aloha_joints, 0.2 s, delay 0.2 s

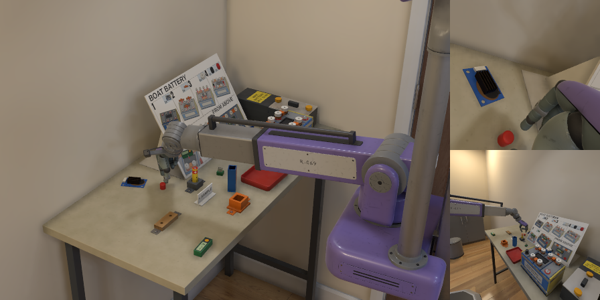R joints 3 82 156 -29 -56 52, 767 -106 54, -1 0 -100, 71 -71 0, 12, tips 15 26 122, 15 69 123, 6 37 87, -9 31 78, -18 32 70. Torso joints 697. Base. Camera -220 1504 1245, 37 -78 -50, -90 -44 0
[0.061, 1.426, 0.156, -0.504, -0.979, 0.913, 0.12, 0.015, 0.026, 0.122, 0.015, 0.069, 0.123, 0.006, 0.037, 0.087, -0.009, 0.031, 0.078, -0.018, 0.032, 0.070, 0.697, 0.000, 0.000, 0.000]

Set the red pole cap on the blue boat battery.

[0.069, 1.382, 0.169, -0.515, -0.930, 0.935, 0.12, 0.015, 0.027, 0.122, 0.015, 0.069, 0.123, 0.006, 0.036, 0.086, -0.009, 0.031, 0.078, -0.018, 0.032, 0.071, 0.697, 0.000, 0.000, 0.000]
